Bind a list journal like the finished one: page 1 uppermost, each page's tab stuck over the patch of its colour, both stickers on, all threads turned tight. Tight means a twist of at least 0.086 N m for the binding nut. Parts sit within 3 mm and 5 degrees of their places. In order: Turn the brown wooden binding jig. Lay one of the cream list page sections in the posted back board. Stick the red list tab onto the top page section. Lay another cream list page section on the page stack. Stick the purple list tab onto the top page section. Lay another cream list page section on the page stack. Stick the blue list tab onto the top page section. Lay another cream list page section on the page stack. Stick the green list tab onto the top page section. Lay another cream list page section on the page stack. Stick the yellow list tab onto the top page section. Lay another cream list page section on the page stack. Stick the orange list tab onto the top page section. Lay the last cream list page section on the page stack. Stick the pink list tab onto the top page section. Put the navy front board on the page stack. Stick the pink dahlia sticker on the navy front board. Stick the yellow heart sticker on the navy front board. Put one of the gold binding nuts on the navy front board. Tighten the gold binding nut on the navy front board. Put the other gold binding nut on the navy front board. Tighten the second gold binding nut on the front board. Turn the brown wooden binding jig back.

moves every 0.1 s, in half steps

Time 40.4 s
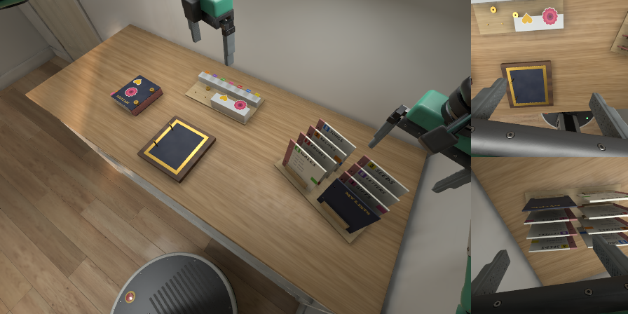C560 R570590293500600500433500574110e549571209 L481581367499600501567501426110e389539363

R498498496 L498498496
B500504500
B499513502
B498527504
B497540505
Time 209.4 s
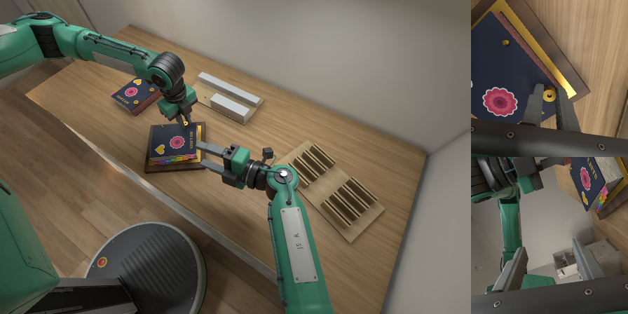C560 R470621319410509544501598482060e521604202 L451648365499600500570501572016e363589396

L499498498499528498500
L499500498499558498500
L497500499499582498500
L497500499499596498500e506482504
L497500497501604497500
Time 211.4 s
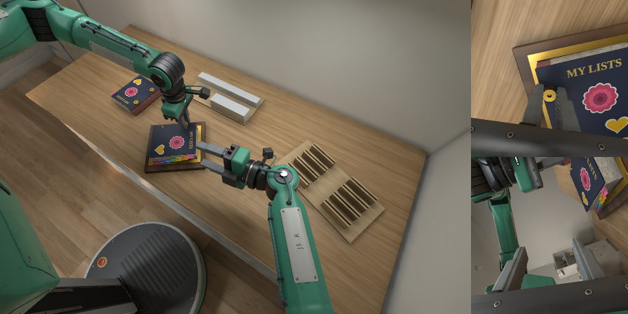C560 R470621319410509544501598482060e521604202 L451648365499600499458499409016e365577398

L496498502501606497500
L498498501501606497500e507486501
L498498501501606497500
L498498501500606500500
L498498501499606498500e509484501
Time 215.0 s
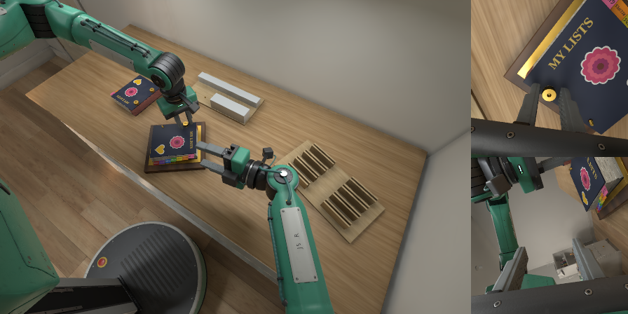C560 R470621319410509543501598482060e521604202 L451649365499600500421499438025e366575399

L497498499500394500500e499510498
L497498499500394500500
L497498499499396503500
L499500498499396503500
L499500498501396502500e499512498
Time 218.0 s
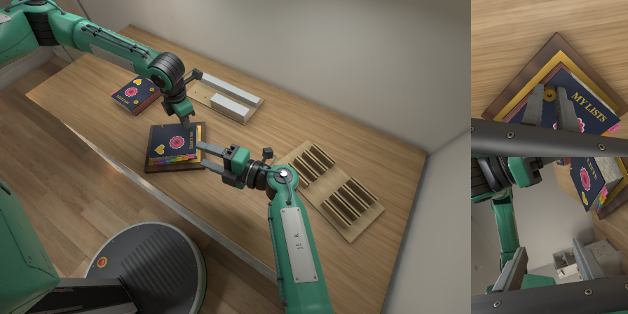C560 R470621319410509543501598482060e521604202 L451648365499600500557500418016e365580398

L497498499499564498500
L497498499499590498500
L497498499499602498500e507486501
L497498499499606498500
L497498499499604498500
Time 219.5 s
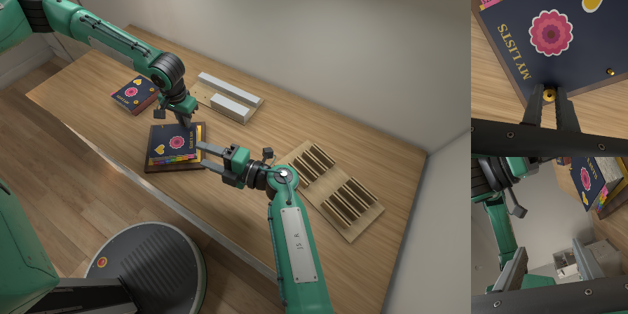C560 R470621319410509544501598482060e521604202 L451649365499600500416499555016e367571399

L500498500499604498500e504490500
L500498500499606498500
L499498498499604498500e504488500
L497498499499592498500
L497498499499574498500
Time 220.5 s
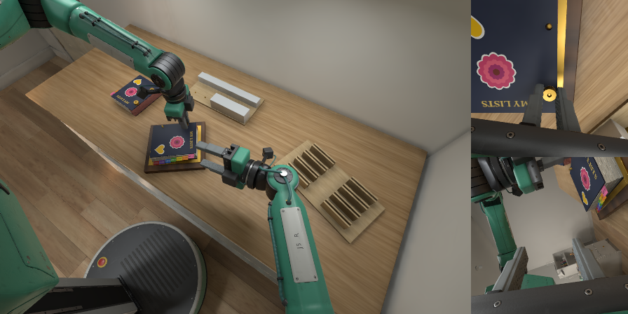C560 R470621319410509543501598482060e521604202 L451649365499600500512500599016e368568399

L497498499500442500500e500504500
L497498499500416500500
L499498498501402502500
L499498498501396502500e504508498
L499498498501394502500
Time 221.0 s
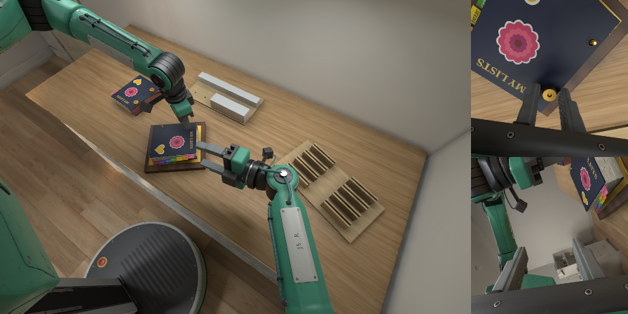C560 R470621319410509543501598482060e521604202 L451649365499600500441500581025e368569399

L497498499501394502500
L497498499501394502500e499514498
L498498501501392502500
L498498501501392502500e497512499
L497500499501394502500
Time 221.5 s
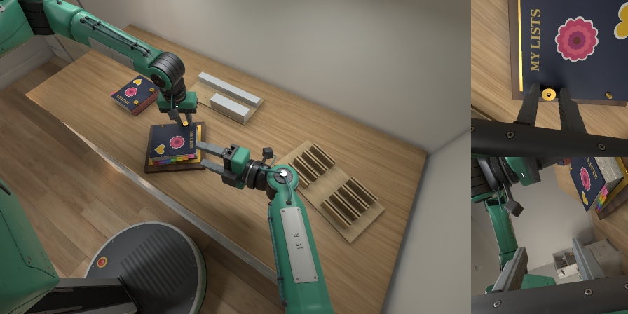C560 R470621319410509544501598482060e521604202 L450648365499600500400499495025e367573399

L499498498500396500500e497510499
L499500498500394500500
L499498498501394502500
L497498499499394503500e501514497
L497498499501394502500
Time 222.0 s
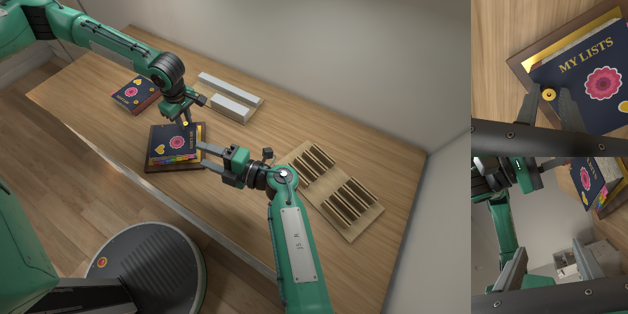C560 R470621319410509543501598482060e521604202 L451648365499600500449499414025e366576399

L497498499501394502500
L499498498501394502500e499512498
L498500501501392502500
L500498500500394500500
L497498499500394500500e497514497
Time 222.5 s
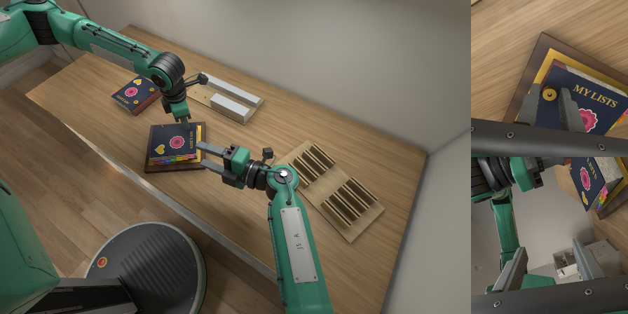C560 R470621319410509544501598482060e521604202 L451648365499600500542500409025e365580398

L497498499501394502500
L497498499501394502500
L497500499500392500500e498516496
L500498500500394500500
L500498500501396502500
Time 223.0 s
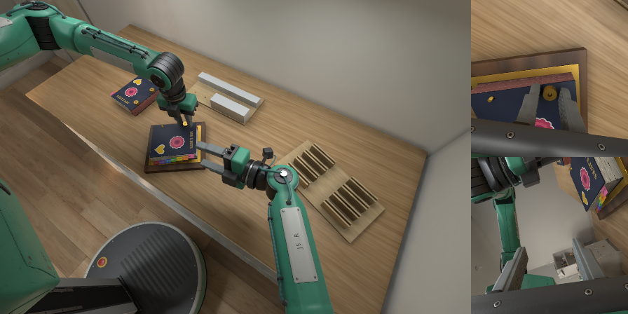C560 R470621319410509543501598482060e521604202 L451648365500600500599500484025e364583397

L497500499499394503500
L497500499500396500500e500514496
L497498499500408500500
L497498499501432502489
L497498499500486500500
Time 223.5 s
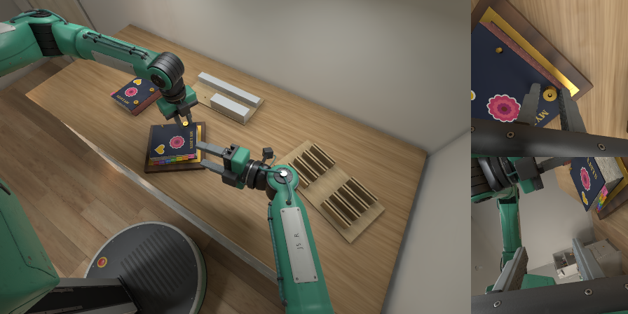C560 R470621319410509543501598482060e521604202 L450649365499600500577501564025e363588396

L499498498499540498500
L499498498499580498500
L499498498501598497500e506482504
L499498498501606497497
L497498499499606498500
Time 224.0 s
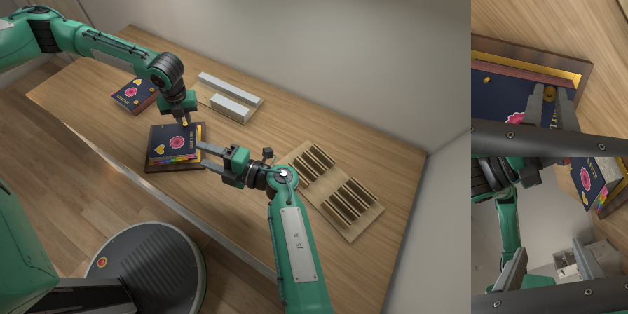C560 R470621319410509544501598482060e521604202 L451649365500600500600500502016e364585397

L497498499499606498500e508482503
L497498499499608498500
L497498499501606497500
L497498499501602497500e510482503
L497498499500578500500
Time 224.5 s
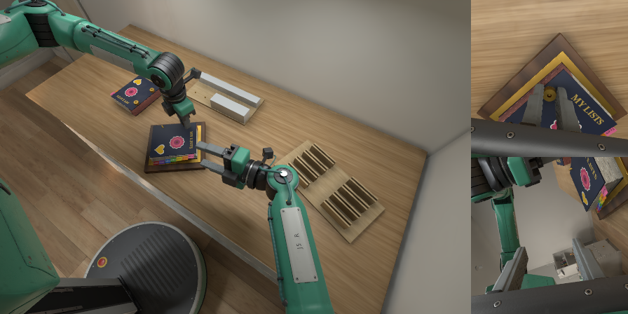C560 R470621319410509543501598482060e521604202 L451649365500600500557500418016e365580398

L497498499500550500500
L497498499500536500500
L497498499500534500500
L497498499500534500500
L497498499499540498500
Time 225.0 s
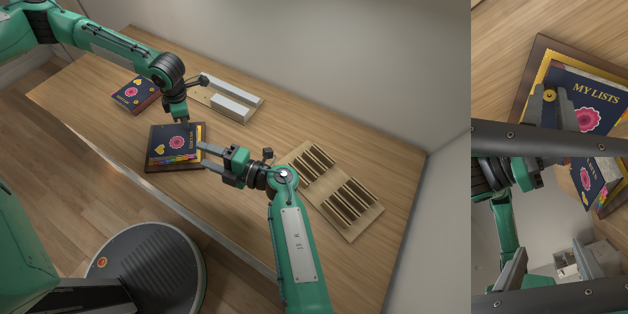C560 R470621319410509544501598482060e521604202 L451649365499600500522500402016e365578398

L497498499499564498500
L497498499499590498500e507486501
L497498499499604498500
L497498499499602498500
L497498499501578497500
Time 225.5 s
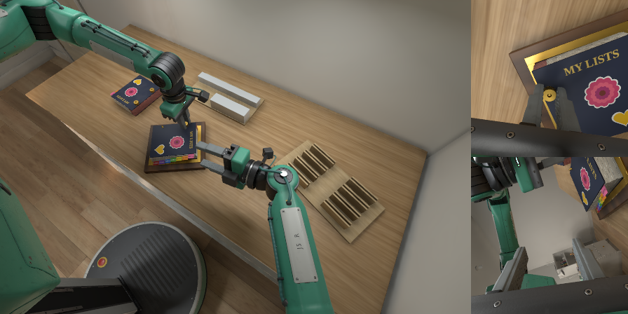C560 R470621319410509543501598482060e521604202 L451649365499600499447499415016e366576399

L497498499502552499500
L497498499500538500500e504492500
L497498499500534500500
L498496501500536500500
L498496501500540500500
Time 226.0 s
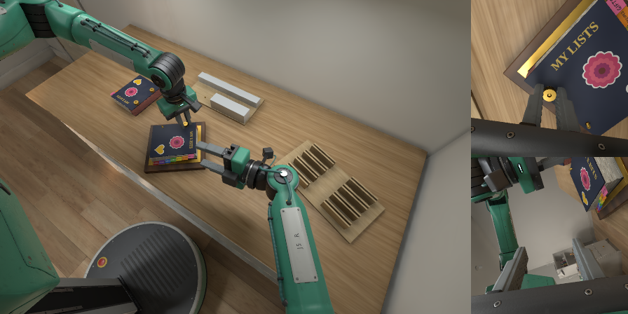C560 R470621319410509543501598482060e521604202 L451649365499600500418499442016e366574399

L498498501499564498500
L498498501499590498500e505484502
L498496501501604497500
L498496501501600497500
L498496501501576497500
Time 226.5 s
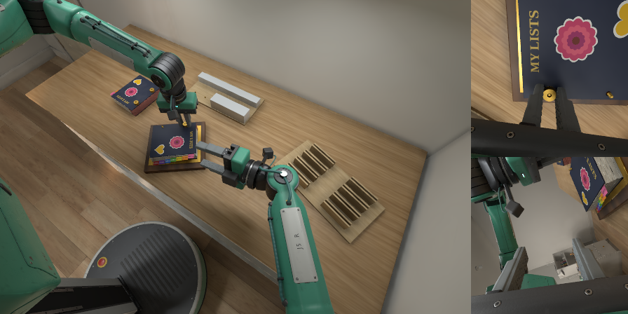C560 R470621319410509544501598482060e521604202 L451649365499600500400499507016e367572399

L498496501499552498500
L498496501500538500500
L498496501502536499500
L500496500501536497500e506490500
L500496500499540498500
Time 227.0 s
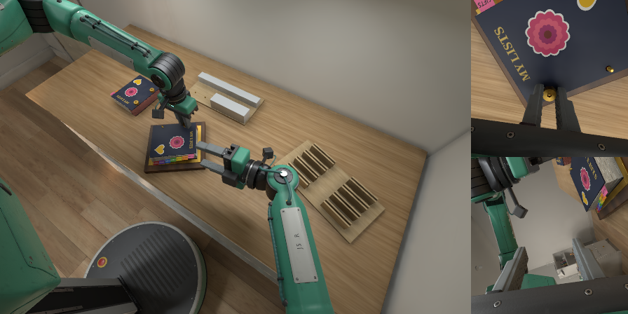C560 R470621319410509544501598482060e521604202 L451649365499600500415499553016e368570399

L500496500499562498500
L497498499501588497500
L497498499501602497500
L497498499499600498500e506488500
L497496499499572498500
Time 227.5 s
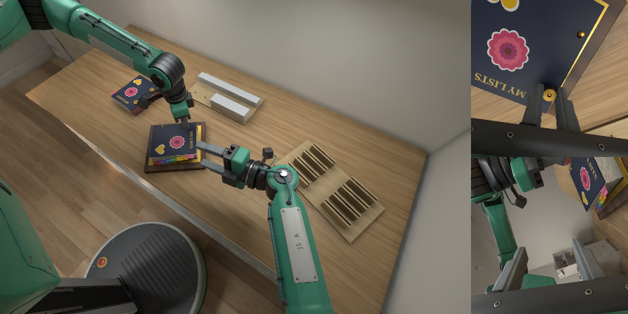C560 R470621319410509543501598482060e521604202 L451649365499600500476500597016e368568399

L497496499500542500500
L497498499500526500500
L497498499500522500500
L497496499499522498500
L497496499499520498500
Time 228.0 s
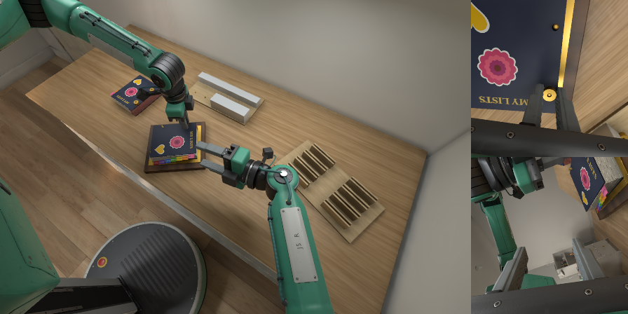C560 R470621319410509543501598482060e521604202 L451649365499600500506500600016e368567399

L499498498500514500500
hold
hold
hold
hold
L497496499500472500509
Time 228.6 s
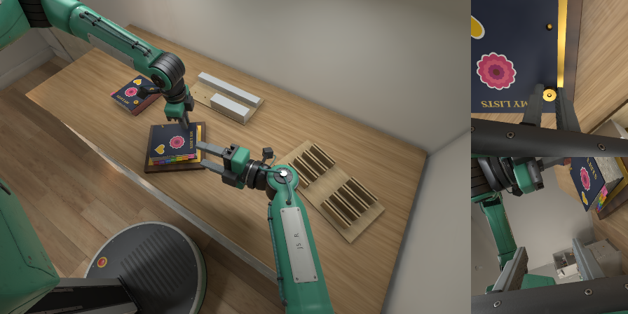C560 R470621319410509543501598482060e521604202 L451649365499600500512500599016e369567399

L497496499500444500500
L497498499500422500500e500502500
L497500499501408502500
L499498498501402502500
L499498498501400502500
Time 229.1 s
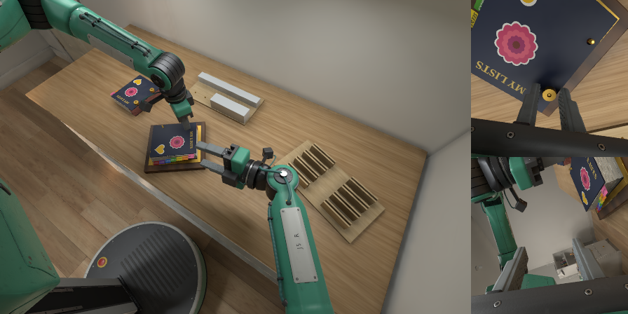C560 R470621319410509544501598482060e521604202 L451648365499600500444500583025e368569399

L498498501501400502500
L497500499501400502500e497512499
L497498499500400500500
L497498499500400500500e499510498
L497500499501400502500
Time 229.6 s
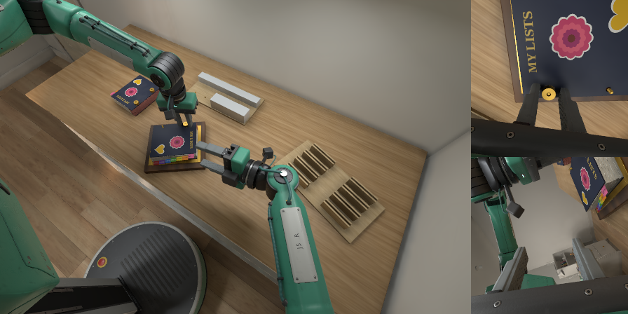C560 R470621319410509543501598482060e521604202 L450648365499600500400500505025e367572399

L499498498501400502500
L499498498501402502500e504508498
L497500499501402502500
L497498499501400502500
L497498499500400500500
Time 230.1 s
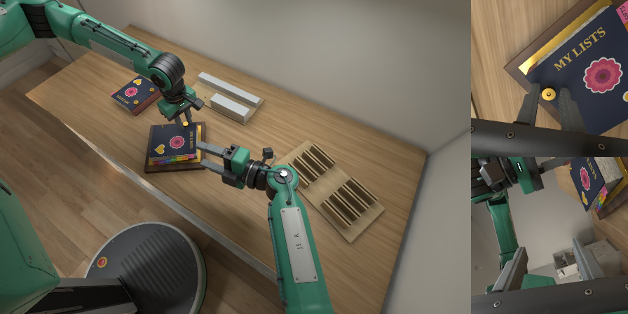C560 R470621319410509544501598482060e521604202 L451649365499600500435499424025e366575399

L500498500500398500500e499510498
L500498500498404501500
L499498498499416503500
L497500499501436502489
L497498499500490500500
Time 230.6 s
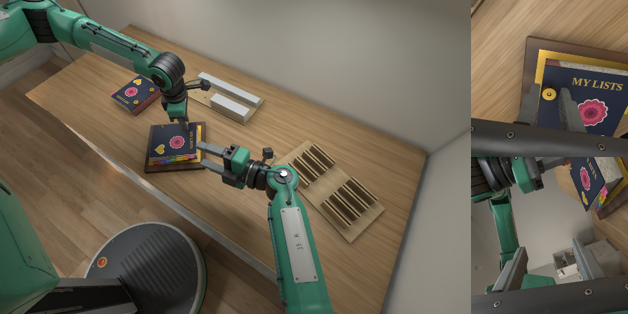C560 R470621319410509544501598482060e521604202 L451649365499600500510500400022e365578398

L497498499499544498500
L497498499499582498500e507486501
L497498499501602497500
L499498498501606497497
L499498498499608498500e509486501
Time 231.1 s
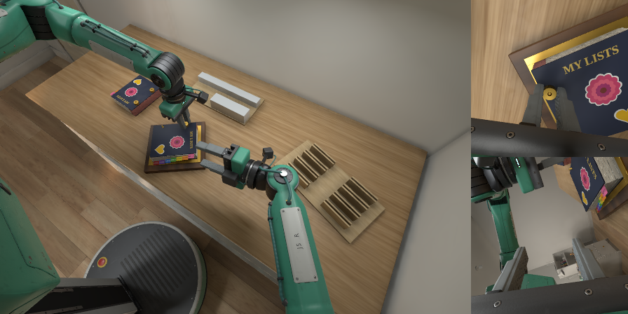C560 R470621319410509543501598482060e521604202 L451649365499600500443500418016e366576399

L499498498499610498500
L497498499499610498500
L497498499499608498500e504490500
L497498499501604497500
L497498497501574497500
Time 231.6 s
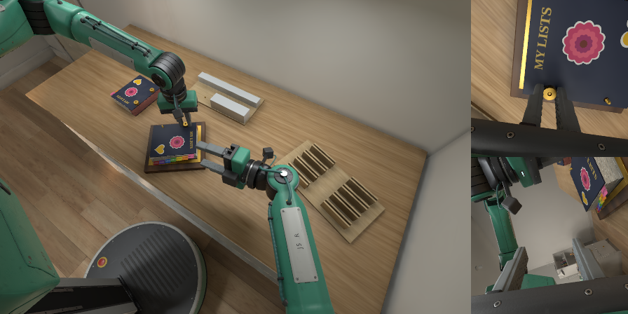C560 R471621319410509544501598482060e521604202 L451649365499600500400499503016e367572399

R497498499 L497498499500488500500
hold
hold
hold
hold
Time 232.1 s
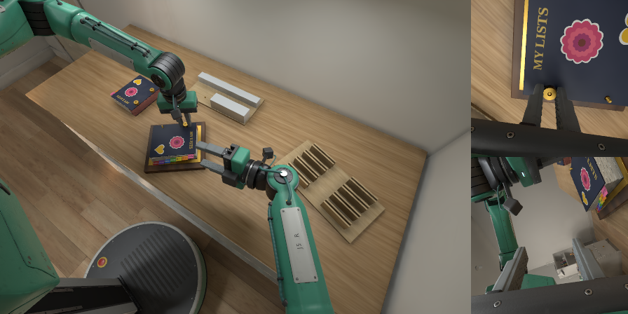C560 R470621319410509544501598482060e521604202 L451649365499600500400499497016e367573399

L498498501500506500496
L498498501500514500500
L498498501500522500500
L498498501500526500500
L498498501500520500500e504492500
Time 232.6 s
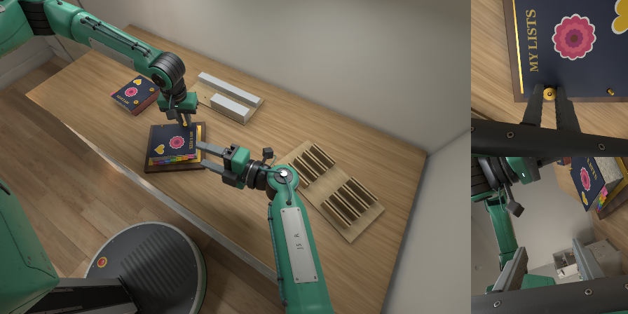C560 R470621319410509544501598482060e521604202 L451649365499600499401499513016e367573399

L498498501502512499500
L498498501502510499500
L497498499500510500500
L497498499500510500500
L497498499500510500500
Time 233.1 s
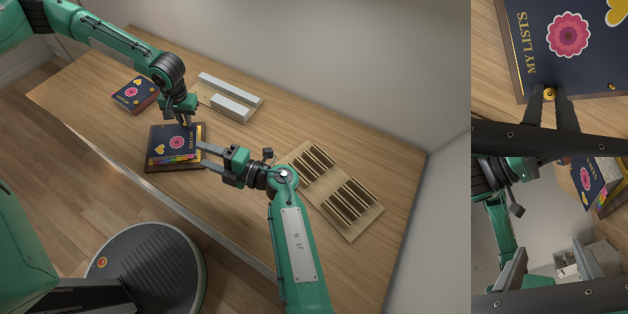C560 R470621319410509543501598482060e521604202 L451649365499600500403499522016e367571399

L497498499499510498500
L497498499499510498505
L497498499500508500500
L497498499500508500500
L497498499500510500500
